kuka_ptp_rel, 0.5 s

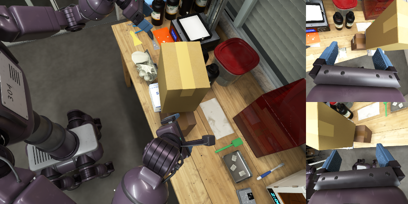R joints 34 56 -3 115 70 -88 41, 575 -316 1304, 56 35 -75, 8 -93 -37, 94. L joints 47 31 -13 109 45 -90 26, 645 155 1306, 66 -37 -66, -36 -92 15, 94. Torso joints 376. Camera 415 -428 1898, 18 36 -91, 93 -36 5

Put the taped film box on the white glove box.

END
